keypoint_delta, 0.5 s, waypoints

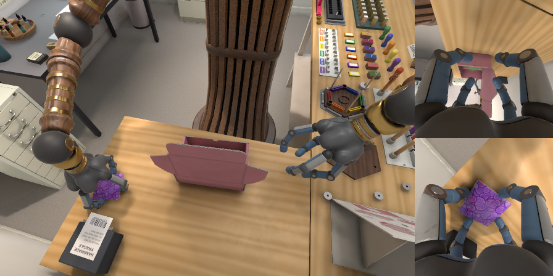R -397 710 252, 0 100 0, 99 0 -13, 93, tips 0 -56 179, 56 0 179, 0 56 178, -56 0 178. L 233 582 273, -57 82 -3, 62 40 -68, 75, tips 0 47 179, 48 0 178, 0 -48 179, -47 0 178. Base. Camera 728, -5 85 53, 100 5 0

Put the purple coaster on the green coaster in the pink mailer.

R513447523514500493486501505t500507498i490500498m500488498r512500498 L500500500t500500500i500501500m500500500r500500500 B500500500
